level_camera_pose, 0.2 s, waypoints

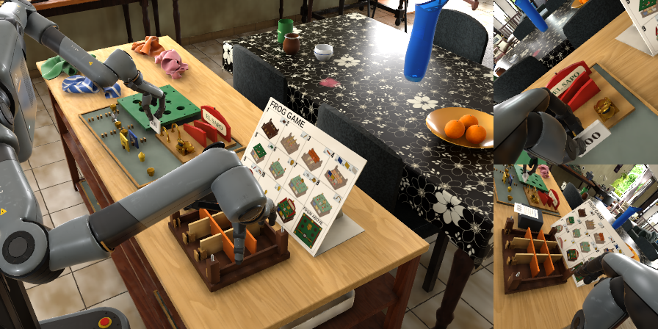R -1 700 730, -1 100 0, 29 0 96, 96, tips 17 -13 122, 29 106 123, 6 107 125, -18 107 121. L -319 823 1438, -11 99 -7, -82 -13 -56, 1, tips 17 -40 123, 24 -58 124, 6 -57 124, -14 -43 56. Base. Camera 983, 0 58 82, 100 1 0
R500675432499600500529500596096t500500500i500500500m500500500r500500500 L420706610489599493418487444001t500500500i500500500m500500500r500500500 B500500500

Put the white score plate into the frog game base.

L429705599490599493417488445000t502482493i499510496m500508497
